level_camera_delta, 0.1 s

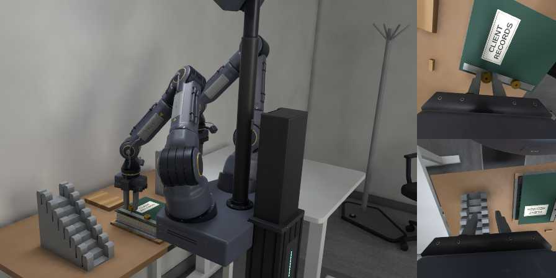R -32 535 1597, 0 100 0, -57 0 -82, 40. L -259 656 1391, 0 100 0, 94 0 -34, 24. Base. Camera 746, 1 27 96, 100 -4 0

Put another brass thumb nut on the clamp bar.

R500500500 L500506500500500500477 B500500500
